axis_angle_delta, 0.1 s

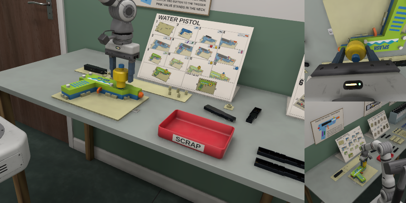R 502 -146 79, 2 0 -100, -10 100 0, 64. Base. Camera -129 -692 397, 75 49 -44, 57 -82 8

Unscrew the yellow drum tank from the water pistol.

position: 0.0 0.0 0.0; rotation: 0.00 0.00 -1.00 10.5
base: 0.0 0.0 0.0
